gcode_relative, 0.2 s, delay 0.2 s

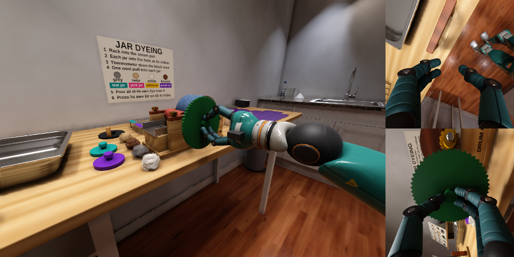R 541 -213 977, 94 34 -6, -5 -5 -100, 15, tips 0 -16 144, 12 17 146, -12 15 146. L 376 326 1061, 3 1 -100, -70 -71 -3, 33, tips 0 26 145, 12 -25 147, -12 -25 147. Base. Head -21 17. Camera 195 -34 1083, 89 -34 -30, -36 -93 0

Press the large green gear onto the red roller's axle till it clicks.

T1 G91 G1 X3.9 Y1.0 Z0.5 A0.0 B0.0 C0.0 S0.3
T2 G91 G1 X0.0 Y0.0 Z0.0 A0.0 B0.0 C0.0 S33.6
